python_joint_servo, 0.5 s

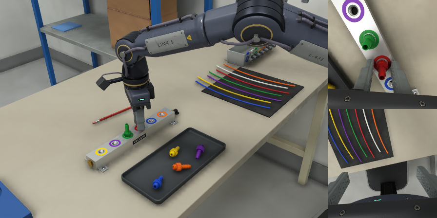R joints -44 34 -10 76 -11 82 37, 445 15 1091, 0 0 -100, 0 -100 0, 110. L joints 42 53 16 49 -32 70 -137, 530 567 848, 0 0 -100, 93 -38 0, 28. Torso joints 499. Camera -136 994 1383, 67 -52 -53, -63 -78 -3
right.servo_j([-0.768, 0.598, -0.183, 1.324, -0.186, 1.433, 0.649])
right.gripper.move(0.110)
left.servo_j([0.737, 0.928, 0.286, 0.849, -0.552, 1.222, -2.395])
left.gripper.move(0.028)
torso.move(0.499)

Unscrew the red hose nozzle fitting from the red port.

left.servo_j([0.727, 0.919, 0.256, 0.861, -0.526, 1.206, -2.025])
left.gripper.move(0.010)
